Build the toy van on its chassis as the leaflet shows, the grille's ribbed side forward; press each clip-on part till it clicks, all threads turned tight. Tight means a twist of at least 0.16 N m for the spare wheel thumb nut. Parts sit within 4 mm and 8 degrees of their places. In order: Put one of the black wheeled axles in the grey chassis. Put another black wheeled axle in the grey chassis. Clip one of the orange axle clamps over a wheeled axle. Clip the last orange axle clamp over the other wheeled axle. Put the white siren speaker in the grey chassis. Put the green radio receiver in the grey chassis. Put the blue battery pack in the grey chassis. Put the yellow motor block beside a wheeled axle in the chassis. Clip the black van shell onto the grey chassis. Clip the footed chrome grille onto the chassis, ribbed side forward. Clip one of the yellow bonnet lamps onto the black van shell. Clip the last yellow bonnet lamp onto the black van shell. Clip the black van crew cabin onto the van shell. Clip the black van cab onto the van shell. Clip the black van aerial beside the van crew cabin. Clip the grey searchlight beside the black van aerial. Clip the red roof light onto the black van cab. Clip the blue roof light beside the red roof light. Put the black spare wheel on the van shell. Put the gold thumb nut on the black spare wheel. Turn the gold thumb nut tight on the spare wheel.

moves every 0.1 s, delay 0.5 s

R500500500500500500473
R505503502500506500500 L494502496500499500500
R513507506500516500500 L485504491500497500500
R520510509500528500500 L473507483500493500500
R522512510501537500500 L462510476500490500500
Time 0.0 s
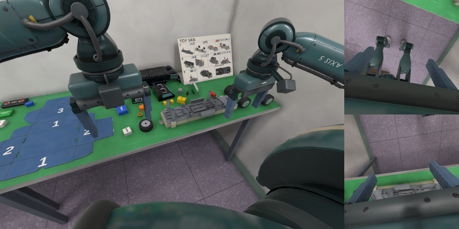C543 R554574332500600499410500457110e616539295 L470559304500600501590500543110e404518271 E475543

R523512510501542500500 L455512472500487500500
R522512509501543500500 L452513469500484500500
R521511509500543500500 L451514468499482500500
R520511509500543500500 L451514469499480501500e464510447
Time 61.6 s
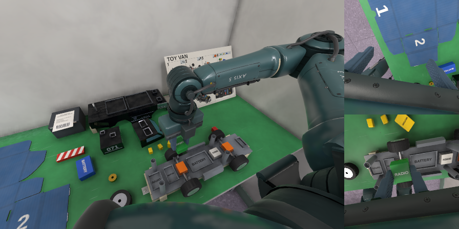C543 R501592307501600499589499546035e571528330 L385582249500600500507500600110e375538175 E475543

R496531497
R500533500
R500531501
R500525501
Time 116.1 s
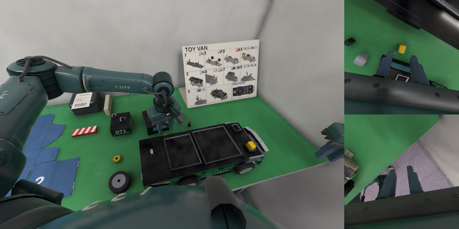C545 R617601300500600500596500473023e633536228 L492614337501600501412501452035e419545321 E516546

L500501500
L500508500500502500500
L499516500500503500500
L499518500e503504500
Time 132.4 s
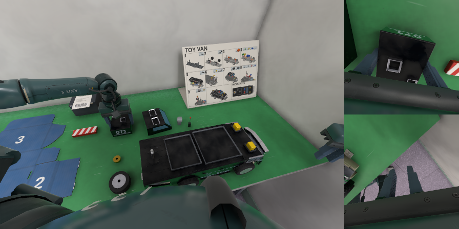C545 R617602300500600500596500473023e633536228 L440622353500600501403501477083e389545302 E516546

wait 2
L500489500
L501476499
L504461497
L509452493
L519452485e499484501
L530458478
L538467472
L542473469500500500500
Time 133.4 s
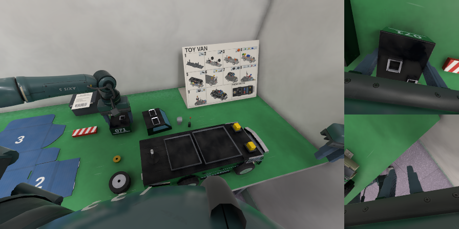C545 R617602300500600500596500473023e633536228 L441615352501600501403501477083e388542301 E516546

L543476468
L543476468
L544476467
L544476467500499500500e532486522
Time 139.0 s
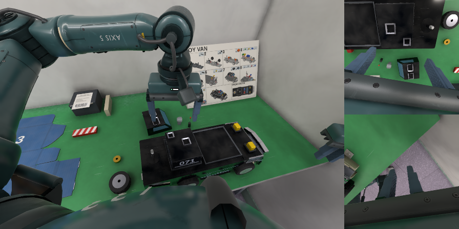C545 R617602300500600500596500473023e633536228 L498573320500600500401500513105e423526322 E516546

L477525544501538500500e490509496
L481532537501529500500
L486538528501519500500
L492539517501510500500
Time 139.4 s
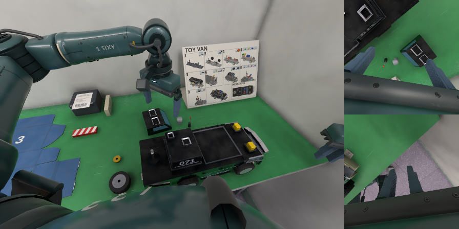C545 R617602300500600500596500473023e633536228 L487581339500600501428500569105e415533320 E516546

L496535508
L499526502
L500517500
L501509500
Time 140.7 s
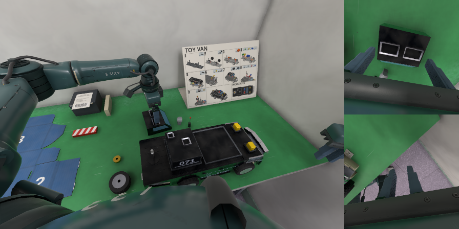C545 R617602300500600500596500473023e633536228 L478608358500600502466498594105e413545319 E516546

L499502500500500500460
L499502500500500500460
L499502500500500500460
L500502500500500501490
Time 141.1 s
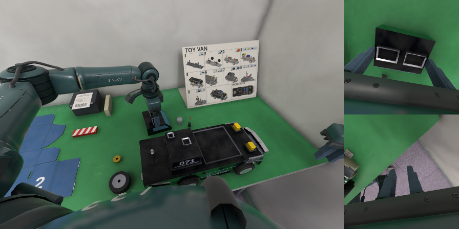C545 R617602300500600500596500473023e633536228 L478614358500600501466499594105e414547319 E516546

L500502500500500500490
L500502500500499500490
hold
hold
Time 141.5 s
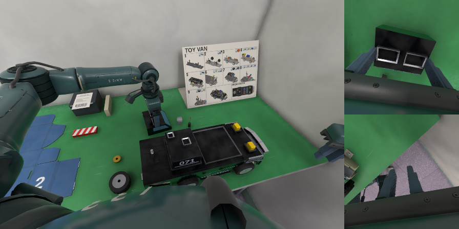C545 R617602300500600500596500473023e633536228 L478614358500600501466499594098e414547319 E516546

hold
hold
L499491500
L499478500
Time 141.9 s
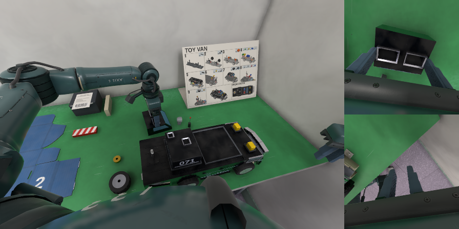C545 R617602300500600500596500473023e633536228 L478614358500600501465499594098e414547319 E516546

L500460500
L500449500
L500442500
L500441499500501501500e500473500
L505442495e504473501
L512446489e509474502
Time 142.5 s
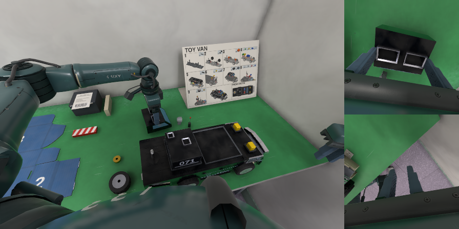C546 R617602300500600500596500473023e633536228 L478605357500600501465499594098e413544319 E516546

L524458479500501500500
L535472470500502500500
L542485464500502500500
L544492461500503500500
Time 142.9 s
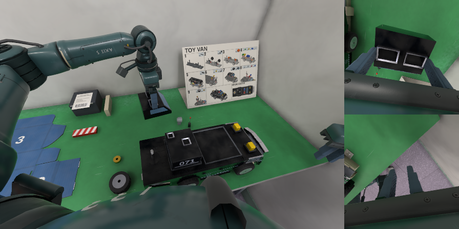C545 R617602300500600500596500473023e633536228 L478581356500600502465498594098e413533319 E516546

L545495461500503499500
L545495461499503499500
L545495461499503499500
L544495461500503500500
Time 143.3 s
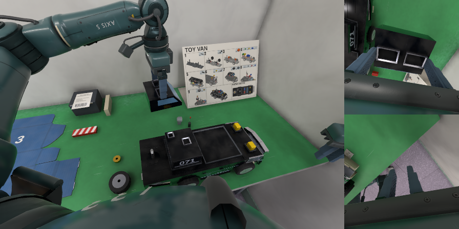C545 R617601300500600500596500473023e633536228 L492567345500600502467498595098e422526322 E516546

L542498462500503500500
L539502465
L531511473500502499500
L522521481
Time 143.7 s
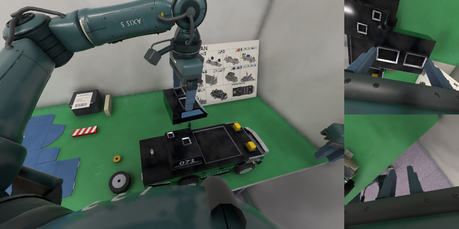C546 R617602300500600500596500473023e633536228 L511565328500600501472499596098e437523324 E516546

L513528489
L507529494
L503525498
L501518500
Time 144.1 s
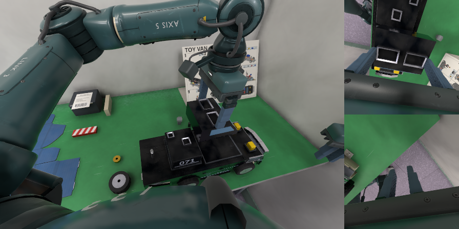C545 R617602300500600500596500473023e633536228 L527566314500600502475498597098e454522324 E516546

L499509500
hold
L500500500
hold
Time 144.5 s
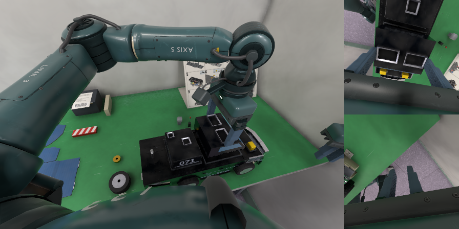C546 R617602300500600500596500473023e633536228 L531578311501600502475498597098e458528324 E516546

hold
L500501501
L501504501499500500500
L501507501
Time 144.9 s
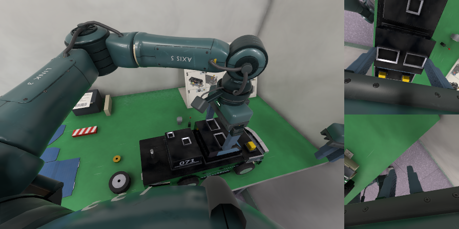C545 R617602300500600500596500473023e633536228 L531580311501600502476499597098e457529325 E516546

L500508500
L500505500
L500503500
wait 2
L500505500
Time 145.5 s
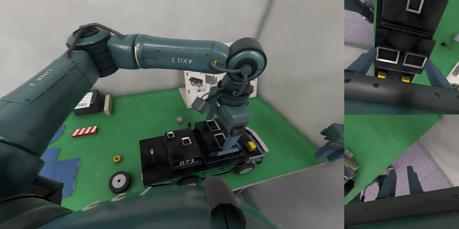C546 R617602300500600500596500473023e633536228 L532582311501600501475499597098e457530325 E516546

L500509500
L500512500
L500515500
L500516500
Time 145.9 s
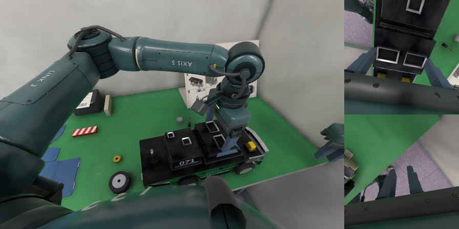C545 R617602300500600500596500473023e633536228 L532583311500600501476499597098e458531325 E516546

hold
hold
L500518500
L500520500
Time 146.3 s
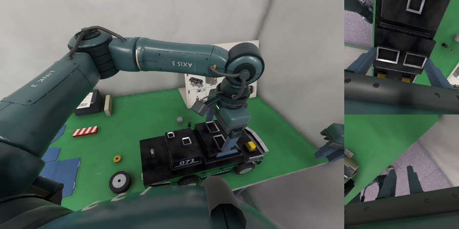C545 R617602300500600500596500473023e633536228 L532583311501600501476499597098e458531325 E516546

hold
L501520500
hold
hold
L500514500
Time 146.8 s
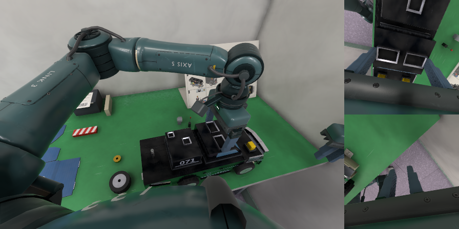C545 R617601300500600500596500473023e633536228 L532584312501600501476499597098e458531326 E516546

L500509500
L500505500
L500502500
L501501500
L501501500500500500512
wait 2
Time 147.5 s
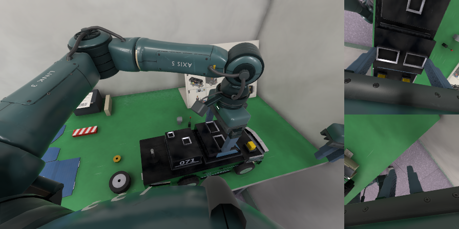C545 R617601300500600500596500473023e633536228 L532583311501600501476499597098e458531325 E516546

L500501500
L500500500
L499492501
L499482504
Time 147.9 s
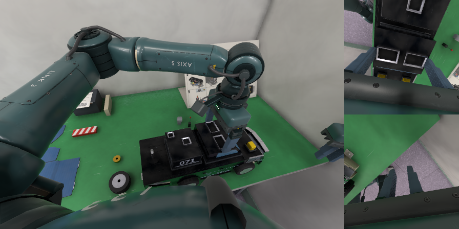C545 R617601300500600500596500473023e633536228 L532583311501600501476499597109e458531325 E516546

L495476516500503500500
L491477529500507500460
L488486542500511500460
L486495549500515500460
L485500552501518501460
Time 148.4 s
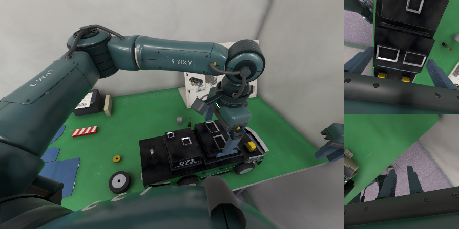C545 R617601300500600500596500473023e633536228 L531580312501600501476499597110e457529325 E516546

L485502552501518501460
L485509550501518500460
L486517547501516500464
L490532535500510500500
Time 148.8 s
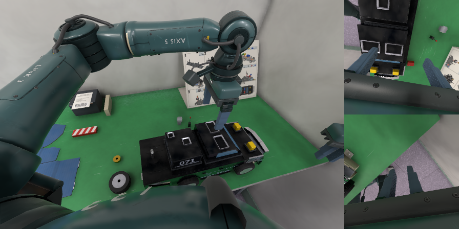C545 R617601300500600500596500473023e633536228 L527573328501600501491499600086e452527325 E516546

L495545521
L498550509
L500549502
L501542500
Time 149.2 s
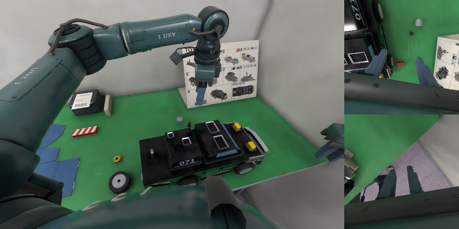C545 R617601300500600500596500473023e633536228 L520576349501600502516498599050e449530326 E516546

L501534500
L500524500e500508499
L500517499
L500508499
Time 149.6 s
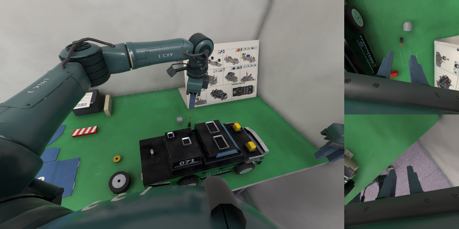C545 R617601300500600500596500473023e633536228 L518596355500600501519499598032e449540326 E516546

hold
hold
hold
hold
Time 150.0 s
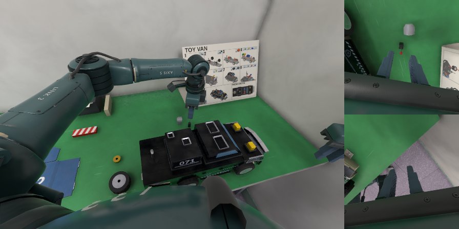C545 R617602300500600500596500473023e633536228 L518608355500600502519498598032e449545326 E516546

L500510501500495500500
L500521501500491500500
L500529500500493500500
L500529500
L500524500
L500517500
